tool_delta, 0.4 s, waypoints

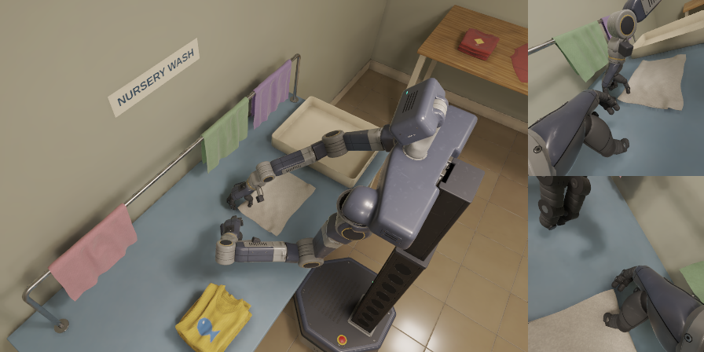R -61 1399 920, 7 100 0, -100 7 -4, 51, tips 15 14 124, 24 80 125, 6 80 125, -10 41 66, -21 40 59. L -59 1325 742, 19 95 26, 14 24 -96, 57, tips 15 -11 124, 24 -83 125, 6 -83 125, -10 -40 66, -21 -39 60. Base. Camera 2218, 2 79 61, 100 -3 0

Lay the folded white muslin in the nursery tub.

R494496502500499499501t500500500i500500500m500500500l500500500 L500500500500500501500t500500500i500500500m500500500r500500499l500500500 B500500500
